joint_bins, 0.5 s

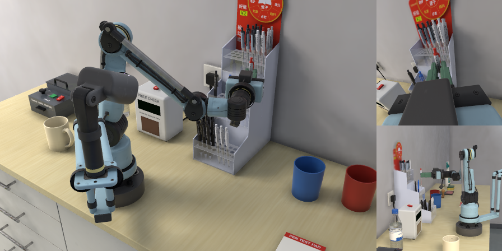R joints 19 10 130 90 84 -90, 406 84 1195, 43 90 0, 90 -43 0, 12. Camera 66 -976 1669, 13 86 -50, 99 -16 -2

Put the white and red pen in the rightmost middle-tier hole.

128 133 135 129 128 128 0
